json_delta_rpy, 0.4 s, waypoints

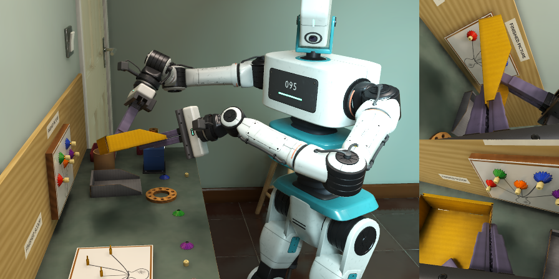R 628 -155 213, 62 21 -75, -16 -91 -39, 1. L 574 -91 219, 64 -70 -33, 5 -40 92, 1. Base. Camera 1098 1022 657, -52 -79 -33, -84 54 2

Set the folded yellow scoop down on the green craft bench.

{"right": {"position": {"x": 0.1, "y": -0.6, "z": -0.8}, "rotation": {"roll": -0.3, "pitch": -0.4, "yaw": 0.4}, "grip": 0.00}, "left": {"position": {"x": 0.8, "y": 1.1, "z": -0.5}, "rotation": {"roll": 0.0, "pitch": -0.1, "yaw": 0.2}, "grip": 0.32}, "base": {"forward": -0.4, "left": 0.0, "turn_left": 0.0}}
